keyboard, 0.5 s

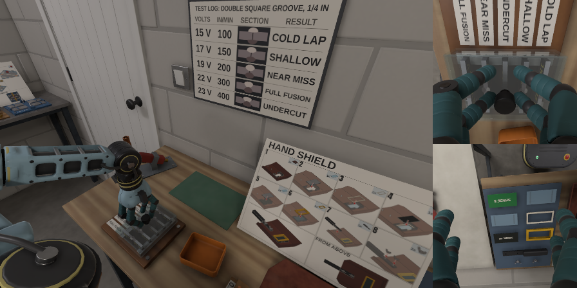R 440 293 -166, 0 100 0, -77 0 64, 112, tips 19 -66 131, 19 66 131, -19 66 131, -19 -66 131. L -227 525 406, 0 100 -1, 58 0 82, 19, tips 19 17 131, 19 -18 131, -19 -18 132, -19 18 132. Base. Head 40 33. Camera 1409, 0 55 84, 100 0 0

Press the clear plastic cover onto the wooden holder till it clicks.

R> s2 L> d1 f14 s2 x1 middle 0 1 -1 ring 0 -2 -1
